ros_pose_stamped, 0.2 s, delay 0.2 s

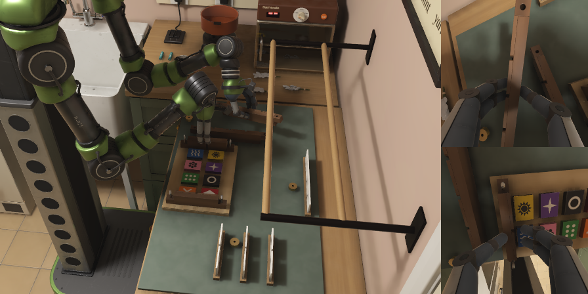R 415 16 86, 1 -9 -100, -1 -100 9, 22, tips 0 -20 144, 12 19 146, -12 19 147. L 545 156 85, 46 1 -89, -41 -89 -22, 14, tips 0 14 144, 12 -16 146, -12 -17 146. Base. Camera 575 -1070 1091, -7 72 -69, 99 11 1
right_pose: {position: {x: 0.4149, y: 0.0158, z: 0.0857}, orientation: {x: 0.999, y: -0.005, z: 0.003, w: 0.045}}
right_gripper: {position: 0.0217}
right_thumb: {thumb_x: 0.0000, thumb_y: -0.0202, thumb_z: 0.1442}
right_index: {index_x: 0.0115, index_y: 0.0186, index_z: 0.1462}
right_middle: {middle_x: -0.0115, middle_y: 0.0186, middle_z: 0.1466}
left_pose: {position: {x: 0.5450, y: 0.1557, z: 0.0852}, orientation: {x: -0.944, y: 0.229, z: -0.229, w: 0.058}}
left_gripper: {position: 0.0137}
left_thumb: {thumb_x: 0.0000, thumb_y: 0.0143, thumb_z: 0.1444}
left_index: {index_x: 0.0115, index_y: -0.0165, index_z: 0.1461}
left_middle: {middle_x: -0.0115, middle_y: -0.0166, middle_z: 0.1459}
base: {forward: 0.0000, left: 0.0000, turn_left: 0.000}

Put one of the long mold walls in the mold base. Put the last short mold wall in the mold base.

right_pose: {position: {x: 0.4434, y: -0.0653, z: 0.1067}, orientation: {x: 0.994, y: -0.101, z: 0.004, w: 0.037}}
right_gripper: {position: 0.0247}
right_thumb: {thumb_x: 0.0000, thumb_y: -0.0207, thumb_z: 0.1452}
right_index: {index_x: 0.0115, index_y: 0.0210, index_z: 0.1462}
right_middle: {middle_x: -0.0115, middle_y: 0.0203, middle_z: 0.1465}
left_pose: {position: {x: 0.5504, y: 0.1151, z: 0.0938}, orientation: {x: -0.805, y: 0.470, z: -0.332, w: 0.146}}
left_gripper: {position: 0.0000}
left_thumb: {thumb_x: 0.0000, thumb_y: -0.0079, thumb_z: 0.1334}
left_index: {index_x: 0.0115, index_y: 0.0046, index_z: 0.1373}
left_middle: {middle_x: -0.0115, middle_y: 0.0045, middle_z: 0.1366}
base: {forward: 0.0001, left: -0.0002, turn_left: -0.001}
